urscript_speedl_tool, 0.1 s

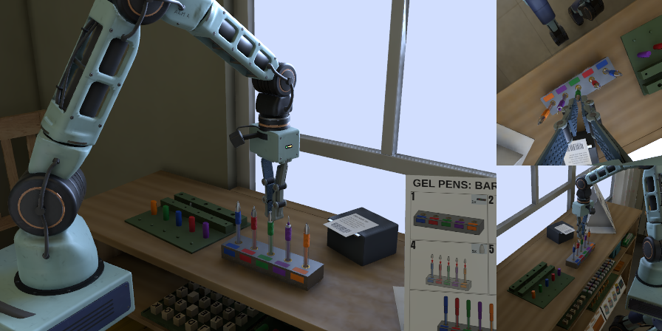R 50 503 1108, 1 100 0, -58 0 82, 10. Camera 644, 0 34 94, 100 1 0

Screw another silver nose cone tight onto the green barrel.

speedl(in_tool([-0.001, -0.010, -0.005, 0.00, -0.01, 1.13]), a=5)
rq_move(254)
